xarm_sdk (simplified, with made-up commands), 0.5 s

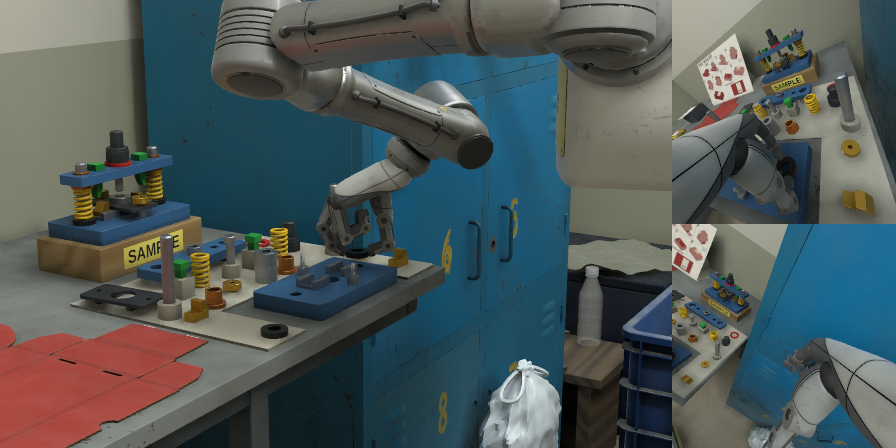R 288 -456 312, -11 12 -99, 94 -31 -14, 104, tips 9 -10 133, 25 112 135, 7 113 135, -11 113 131. L 408 -168 36, 4 -8 -100, -97 -26 -2, 14, tips 16 -30 122, 18 -72 123, 7 -48 68, -11 -46 60. Camera 89 1317 466, 22 -94 -25, -97 -23 -1
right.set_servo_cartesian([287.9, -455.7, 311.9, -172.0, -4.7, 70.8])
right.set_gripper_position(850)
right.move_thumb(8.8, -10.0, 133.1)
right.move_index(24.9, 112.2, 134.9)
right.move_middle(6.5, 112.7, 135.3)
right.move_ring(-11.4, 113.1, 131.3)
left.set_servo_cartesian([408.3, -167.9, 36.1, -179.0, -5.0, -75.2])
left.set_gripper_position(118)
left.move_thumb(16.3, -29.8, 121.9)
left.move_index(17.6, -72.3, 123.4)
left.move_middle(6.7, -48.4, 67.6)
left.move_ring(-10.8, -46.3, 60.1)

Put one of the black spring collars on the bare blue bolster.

right.set_servo_cartesian([287.7, -455.3, 312.2, -172.0, -4.7, 70.9])
left.set_servo_cartesian([408.3, -167.8, 29.5, -179.1, -4.9, -75.2])
left.set_gripper_position(0)
left.move_thumb(16.2, -37.6, 120.1)
left.move_index(18.8, -65.0, 120.7)
left.move_middle(6.7, -48.1, 67.7)
